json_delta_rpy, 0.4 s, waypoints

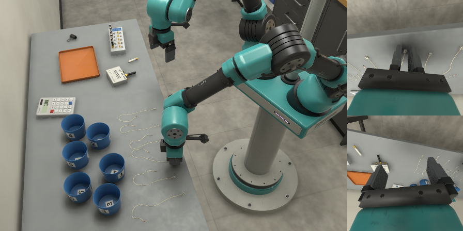R 509 -261 203, 0 0 -100, 0 100 0, 94. L 692 74 24, -1 0 -100, 61 79 0, 18. Camera 1074 593 972, -39 -54 -75, -81 59 0

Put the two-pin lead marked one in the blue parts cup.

{"left": {"position": {"x": -0.2, "y": 0.2, "z": -15.0}, "rotation": {"roll": -0.3, "pitch": -0.4, "yaw": -0.5}}}
